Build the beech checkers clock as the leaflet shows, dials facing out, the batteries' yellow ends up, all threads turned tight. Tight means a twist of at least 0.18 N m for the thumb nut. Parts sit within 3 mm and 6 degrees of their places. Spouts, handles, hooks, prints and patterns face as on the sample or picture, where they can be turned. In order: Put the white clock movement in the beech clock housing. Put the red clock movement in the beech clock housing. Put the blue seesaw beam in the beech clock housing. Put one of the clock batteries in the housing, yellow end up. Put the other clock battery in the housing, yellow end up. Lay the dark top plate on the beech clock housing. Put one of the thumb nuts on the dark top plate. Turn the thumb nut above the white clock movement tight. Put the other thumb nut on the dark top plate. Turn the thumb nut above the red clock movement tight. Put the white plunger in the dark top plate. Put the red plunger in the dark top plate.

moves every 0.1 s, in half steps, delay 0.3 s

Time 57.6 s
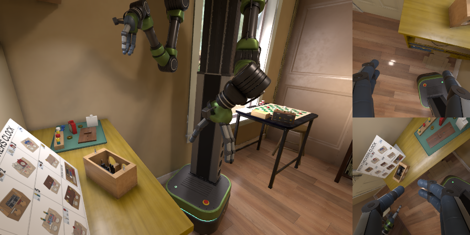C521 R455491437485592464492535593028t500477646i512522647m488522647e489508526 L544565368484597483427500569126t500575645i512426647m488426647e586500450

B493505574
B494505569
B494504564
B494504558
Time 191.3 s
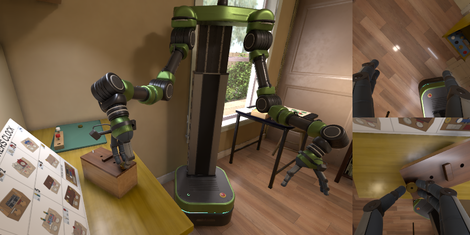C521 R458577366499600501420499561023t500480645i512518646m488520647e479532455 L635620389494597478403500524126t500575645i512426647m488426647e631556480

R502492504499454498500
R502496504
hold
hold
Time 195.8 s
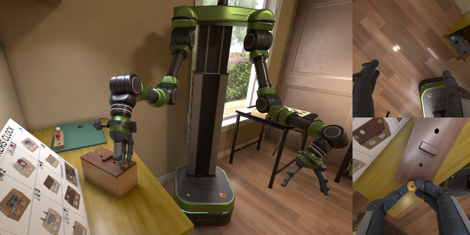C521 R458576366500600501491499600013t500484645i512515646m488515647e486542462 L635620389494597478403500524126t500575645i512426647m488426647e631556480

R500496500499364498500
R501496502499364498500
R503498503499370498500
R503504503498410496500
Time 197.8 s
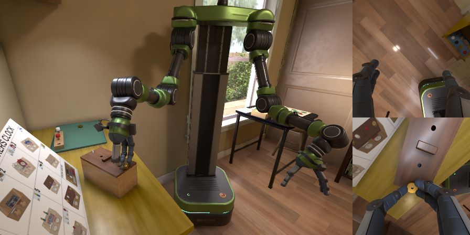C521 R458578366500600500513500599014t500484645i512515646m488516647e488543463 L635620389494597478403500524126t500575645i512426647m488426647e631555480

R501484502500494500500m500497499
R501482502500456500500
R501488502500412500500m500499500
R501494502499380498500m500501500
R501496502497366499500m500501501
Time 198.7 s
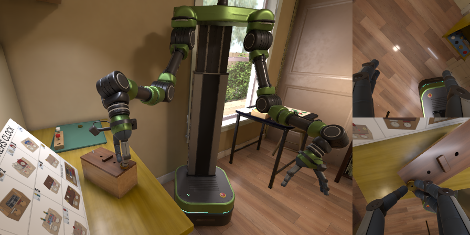C521 R458576366499600501436499576013t500484645i512515646m488515647e481536458 L635620389494597478403500524126t500575645i512426647m488426647e631556480

R503506501499410498500
R503514503499460498500
R502514504500530500500
R501508502500588500500
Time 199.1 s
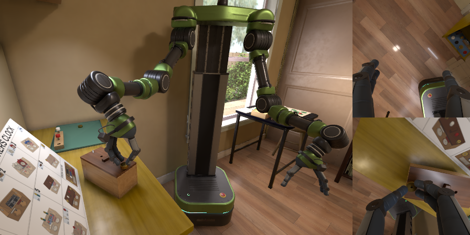C521 R458576366500600500401500512013t500484645i512515646m488515647e476521448 L635620389494597478403500524126t500575645i512426647m488426647e631556480

R501504502500622500500
R501504502499636498500
R501504502497638499500
R501504502497640499500m500499499
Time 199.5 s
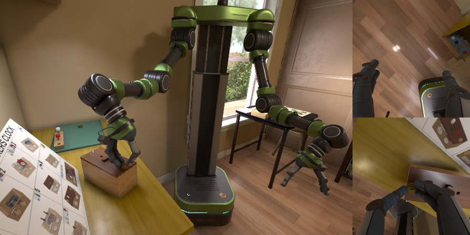C521 R458578366499600501411499545014t500484645i512515646m488515647e478529453 L635620389494597478403500524126t500575645i512426647m488426647e631556480

R503502501498640501500
R503500501498632501500
R502492499496592502500
R500484500496540502500
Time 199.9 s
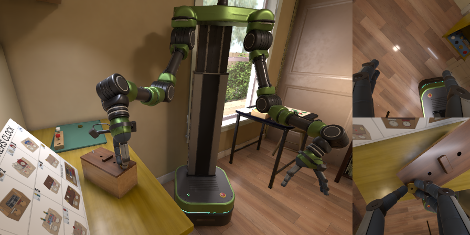C521 R458578366500600501473499596014t500484645i512515646m488516647e485540461 L635620389494597478403500524126t500575645i512426647m488426647e631555480

R501484502498472501500m500499500
R501488502500416500500
R501494502500380500500
R501496502497366499500
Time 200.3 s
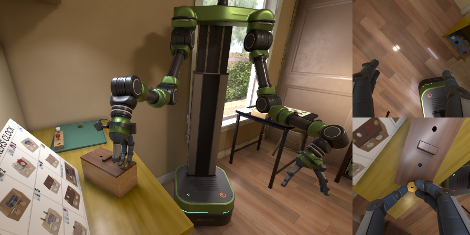C521 R458576366500600501499499600013t500484645i512515647m488514646e487542462 L635620389494597478403500524126t500575645i512426647m488426647e631556480

R501496502497364499500
R500496500497364499500
R502496499499364498500
R503498501499370498500
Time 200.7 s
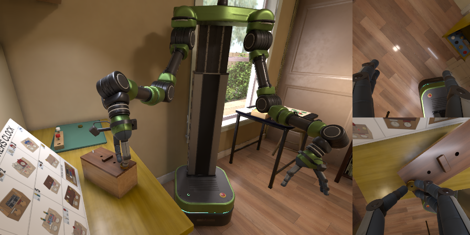C521 R458576366499600501435499576013t500484645i512515646m488514646e481536458 L635620389494597478403500524126t500575645i512426647m488426647e631556480

R503504503499410498500
R504514505499460498500
R502514504500532500500
R499508503500588500500
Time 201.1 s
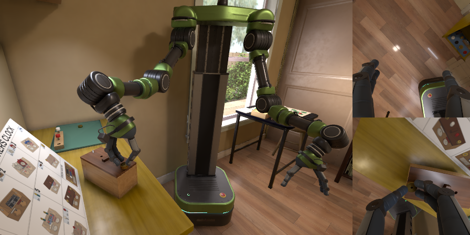C521 R458576366500600500401500512013t500484645i512515646m488514646e476521448 L635620389494597478403500524126t500575645i512426647m488426647e631556480

R501504502500622500500
R501504502500634500500m500500501
R501504502497638499500
R501502502497640499500
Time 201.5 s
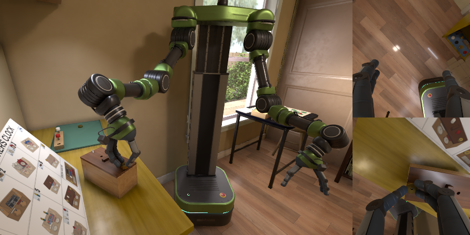C521 R458578366499600501416499554014t500484645i512515646m488515646e478529453 L635620389494597478403500524126t500575645i512426647m488426647e631556480

R501502502497640499500m500499500
R502500499498632501500
R502492499496594502500
R502484499496542502500m500498499
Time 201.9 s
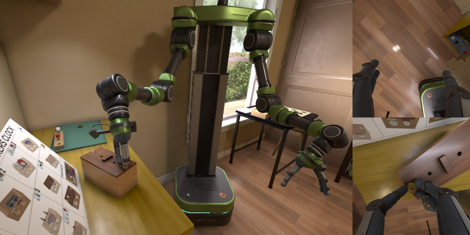C521 R458578366500600501473499596014t500484645i512515646m488516647e484540461 L635620389494597478403500524126t500575645i512426647m488426647e631555480

R503484501498472501500
R501488502500414500500
R501494502498380501500
R501496502497366499500
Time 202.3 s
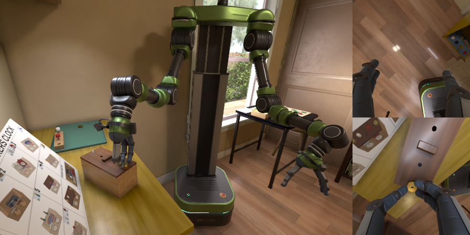C521 R458576366500600501499499600013t500484645i512515646m488514646e487542462 L635620389494597478403500524126t500575645i512426647m488426647e631556480

R501496502497364499500m500501500
R500496500497364499500
R500496500499364498500
R503498501499370498500
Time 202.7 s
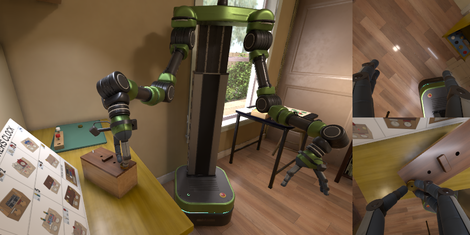C521 R458576366499600501428499569013t500484645i512515646m488515646e481536458 L635620389494597478403500524126t500575645i512426647m488426647e631556480

R503504503499410498500
R504514505499460498500
R502514504500532500500
R499508503500588500500m500499500
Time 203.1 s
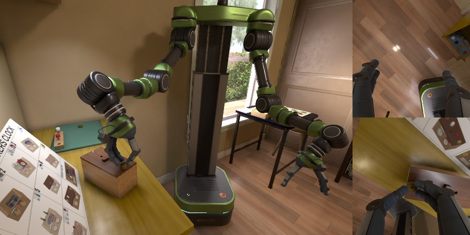C521 R458577366500600500401500512014t500484645i512515646m488515646e476521448 L635620389494597478403500524126t500575645i512426647m488426647e631556480

R499504503500622500500
R501504502500634500500
R501502502498638501500
R501502502498640501500
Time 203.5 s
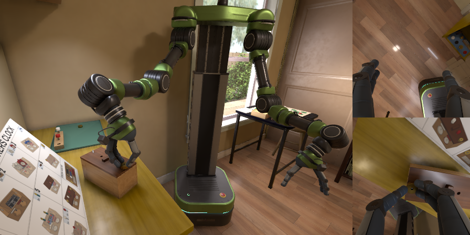C521 R458578366500600501416499554015t500484645i512515646m488516646e478529453 L635620389494597478403500524126t500575645i512426647m488426647e631556480

R501502502497640499500m500498500
R502502499496632500500
R502502499496592502500
R502502499496548502500
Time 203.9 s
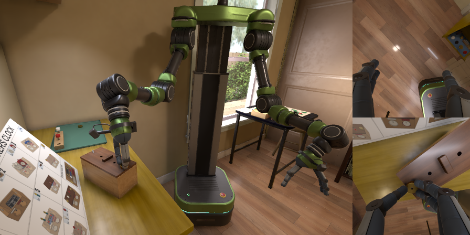C521 R458578366500600502473498596015t500484645i512515646m488516647e485540461 L635620389494597478403500524126t500575645i512426647m488426647e631555480

Rm500497500
R502502499498506501500
hold
Rm500496499
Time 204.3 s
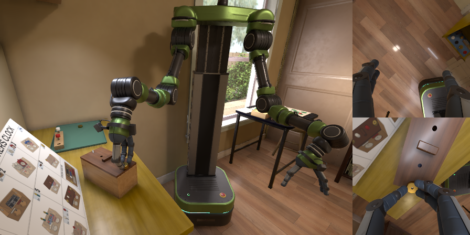C521 R458578366500600500513500599015t500484645i512515647m488516647e488543463 L635620389494597478403500524126t500575645i512426647m488426647e631555480

R503500501
R503492501i500499500
R503484501500494500500m500495498
R503484501500454500500
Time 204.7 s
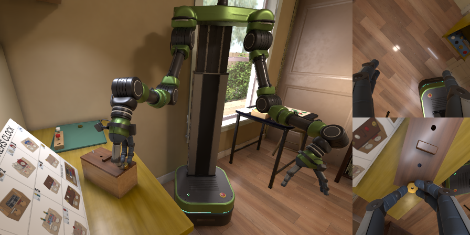C521 R458578366500600500514500599015t500484645i512515647m488516647e488543463 L635620389494597478403500524126t500575645i512426647m488426647e631555480

R501488502500410500500m500498499
R499494503500380500500m500501500
R499496503499368498500m500502501
R501496502497364499500m500503501
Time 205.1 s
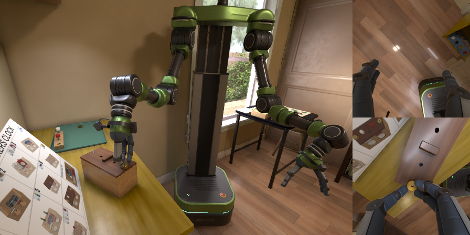C521 R458576366499600501490499600012t500484645i512515647m488512646e486542462 L635620389494597478403500524126t500575645i512426647m488426647e631556480

R500496500497362499500
R503496501499362498500
R503498501499372498500
R503506503499410498500
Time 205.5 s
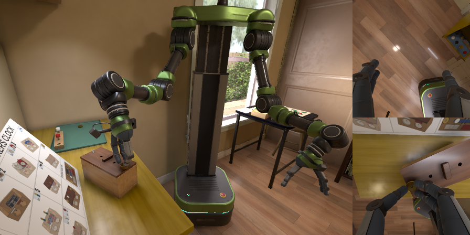C521 R458576366499600501421499561013t500484645i512515647m488514647e480533455 L635620389494597478403500524126t500575645i512426647m488426647e631556480

R503514503499462498500
R502514504500530500500
R499508503500588500500
R501506502500622500500
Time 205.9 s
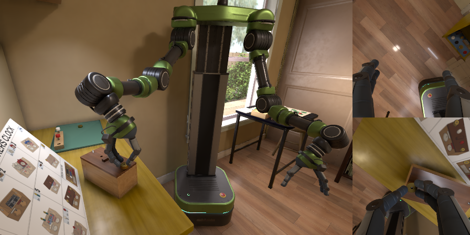C521 R458578366500600500400500507014t500484645i512515647m488515647e476520447 L635620389494597478403500524126t500575645i512426647m488426647e631556480

R501504502499636498500
R501504502497638499500m500499500
R501504502497640499500
R503504501498640501500
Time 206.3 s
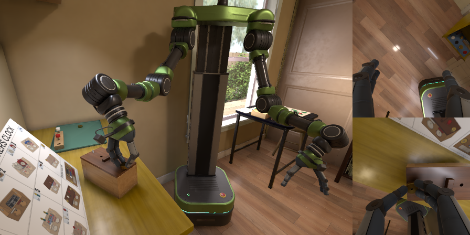C521 R458578366499600501422499562014t500484645i512515647m488516647e479532455 L635620389494597478403500524126t500575645i512426647m488426647e631556480

R503500501498632501500m500498500
R502492499496592502500
R502484499496542502500
R502484499498472501500
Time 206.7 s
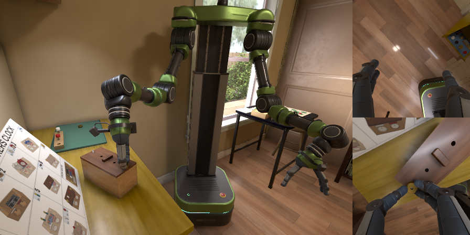C521 R458578366500600502501498600014t500484645i512515647m488516647e486541462 L635620389494597478403500524126t500575645i512426647m488426647e631555480

R503488501498416501500
R502494504498380501500m500500499
R501496502497368499500
R501496502499364498500m500501500
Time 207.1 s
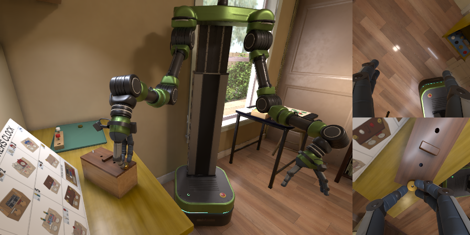C521 R458576366500600501491499600013t500484645i512515647m488514647e486541462 L635620389494597478403500524126t500575645i512426647m488426647e631556480

R500496500499362498500
R501496502499362498500
R501498502499370498500
R503506503499410498500
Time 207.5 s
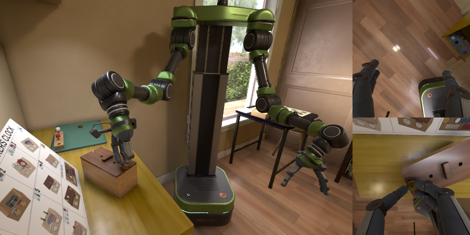C521 R458576366499600501421499561013t500484645i512515647m488515646e480532455 L635620389494597478403500524126t500575645i512426647m488426647e631556480

R503514503499462498500
R502514504500532500500
R499508503500588500500
R501506502500622500500
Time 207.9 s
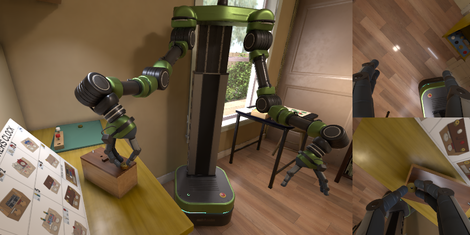C521 R458578366500600500400500509014t500484645i512515647m488515646e476520447 L635620389494597478403500524126t500575645i512426647m488426647e631556480

R501504502497634499500
R501504502497638499500m500499500
R501504502497640499500m500498500
R503504501498640501500
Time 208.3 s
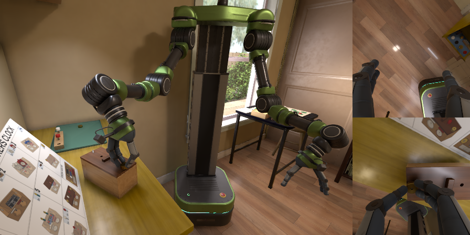C521 R458578366499600501422499562014t500484645i512515647m488516647e479532455 L635620389494597478403500524126t500575645i512426647m488426647e631556480

R502500499498632501500
R502492499496594502500
R502484499496542502500m500497500
R503484501498472501500
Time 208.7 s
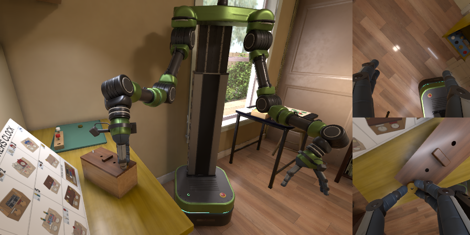C521 R458578366500600502501498600015t500484645i512515647m488516647e486542462 L635620389494597478403500524126t500575645i512426647m488426647e631555480

R503488501500414500500
R501494502500380500500m500501500
R501496502497368499500
R501496502497364499500
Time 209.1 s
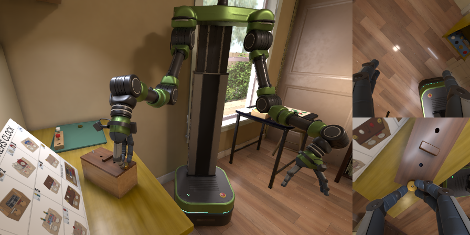C521 R458577366500600501490499600013t500484645i512515647m488513647e486541462 L635620389494597478403500524126t500575645i512426647m488426647e631556480

R500496500497364499500
R500496500499362498500
R503498501499370498500
R503506503499410498500
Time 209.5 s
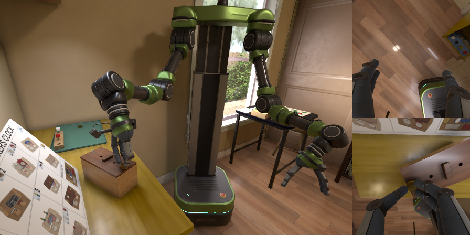C521 R458576366499600501421499562013t500484645i512515647m488515647e480533455 L635620389494597478403500524126t500575645i512426647m488426647e631556480

R504514505499462498500
R502514504500532500500
R501508502500586500500
R501506502500622500500
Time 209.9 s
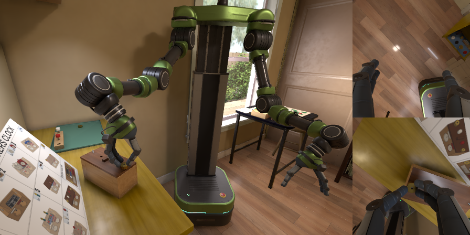C521 R459578366500600500400500508014t500484645i512515647m488515647e476520447 L635620389494597478403500524126t500575645i512426647m488426647e631556480

R501504502499636498500m500499500
R501504502497640499500
R503504501497640499500
R503504501497638499500
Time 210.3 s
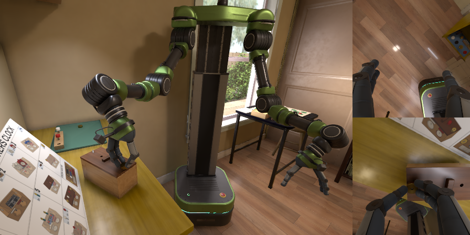C521 R458578366499600501429499570014t500484645i512515647m488516647e479532455 L635620389494597478403500524126t500575645i512426647m488426647e631555480

R503504501496632500500m500498499
R502504499496592502500
R504502498496550502500m500497499
hold
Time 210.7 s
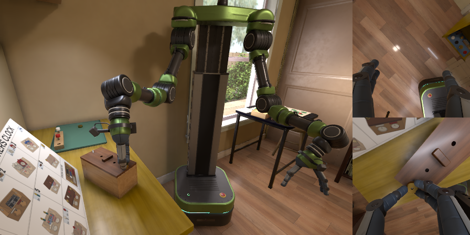C521 R458578366500600501493499600014t500484645i512514647m488516647e486542462 L635620389494597478403500524126t500575645i512426647m488426647e631555480

hold
Rt500500501m500496500
hold
R503494501
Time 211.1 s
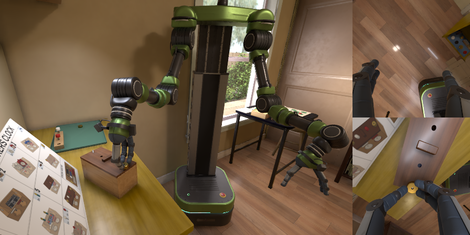C521 R458578366500600500514500599015t500484645i512515647m488516647e488543463 L635620389494597478403500524126t500575645i512426647m488426647e631555480

R503486501500494500500m500495499
R503484501500454500500
R503488501500410500500
R501492502497380499500t500500499m500498499
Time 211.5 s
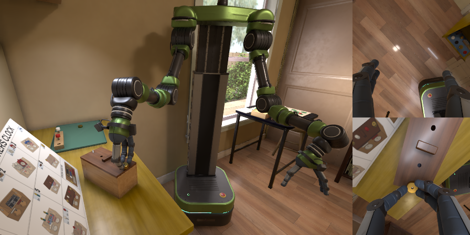C521 R458578366500600501513499599014t500484646i512515647m488515647e488543463 L635620389494597478403500524126t500575645i512426647m488426647e631555480

R501496502497368499500m500501500
R501496502497364499500m500503500
R500496500499362498500
R500496500499364498500
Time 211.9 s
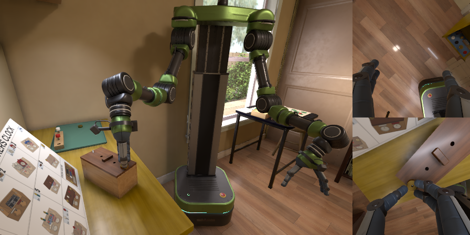C521 R459577366499600501444499583012t500484645i512515647m488512646e483538460 L635620389494597478403500524126t500575645i512426647m488426647e631556480

R503498501499372498500
R503506503499410498500
R504514505499460498500
R502514504500530500500
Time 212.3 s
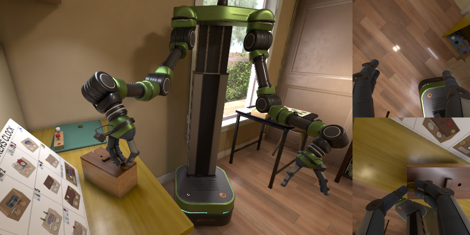C521 R458577366499600500403499526014t500484645i512515647m488515646e477524450 L635620389494597478403500524126t500575645i512426647m488426647e631556480

R501512502500588500500m500500501
R501510502500622500500
R501504502499636498500
R501504502497638499500
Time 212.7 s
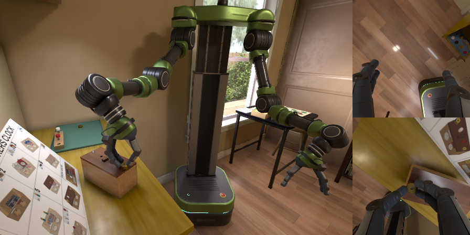C521 R458578366499600500404499527014t500484645i512514647m488515646e477524450 L635620389494597478403500524126t500575645i512426647m488426647e631556480

R503504501497640499500
R503504501498640501500
R503502501496632502500m500498500
R502494499496592502500m500498500
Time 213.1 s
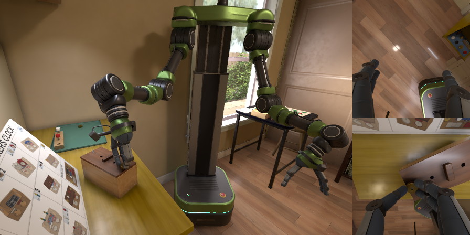C521 R458578366500600501454499589014t500484645i512514647m488516647e483538460 L635620389494597478403500524126t500575645i512426647m488426647e631555480

R502484499496542502500t500501501i500501500
R502484499498472501500m500497500
R503488501498416501500m500499500
R501494502500380500500i500499500
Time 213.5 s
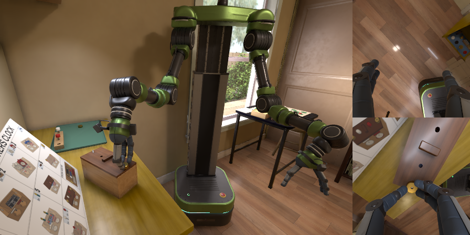C521 R458578366500600501511499599014t500484645i512515647m488515647e488543462 L635620389494597478403500524126t500575645i512426647m488426647e631556480

R501496502497368499500t500500499m500501500
R501496502497364499500
R500496500497362499500
R500496500499362498500
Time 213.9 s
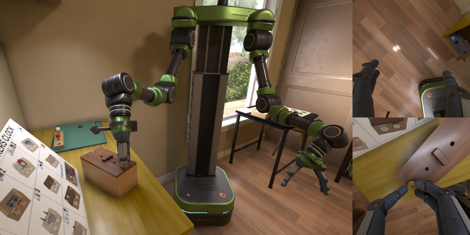C521 R459577366499600501453499588013t500485646i512515647m488514647e483538459 L635620389494597478403500524126t500575645i512426647m488426647e631556480

R503498501499370498500
R503506503499410498500
R504514505499462498500
R502514504500532500500
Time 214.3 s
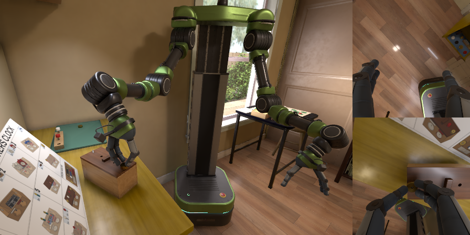C521 R458577366499600500403499525013t500485645i512515647m488515647e477524450 L635620389494597478403500524126t500575645i512426647m488426647e631556480

R501510502500588500500
R501508502500622500500
R501506502499636498500m500499500
R503504501497638499500
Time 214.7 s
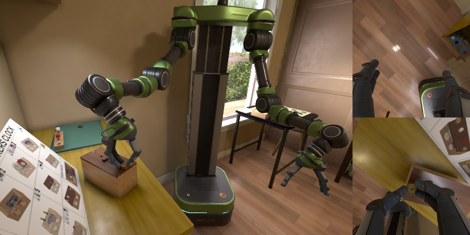C521 R458578366499600500407499536014t500484645i512515647m488516647e477524450 L635620389494597478403500524126t500575645i512426647m488426647e631556480

R503504501497640499500t500500501m500498500
R503504501498640501500
R503502501498632501500
R502494499496592502500m500497499
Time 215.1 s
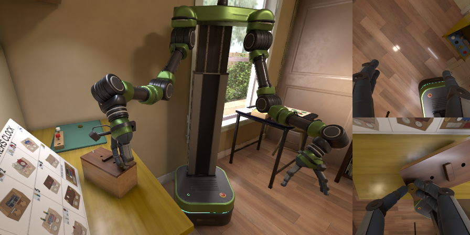C521 R458578366500600501463499593014t500484645i512515647m488516647e483538459 L635620389494597478403500524126t500575645i512426647m488426647e631555480

R504486498496542500500
R504484500496472502500m500497499
R503488501498416501500
R501494502498380501500m500500501
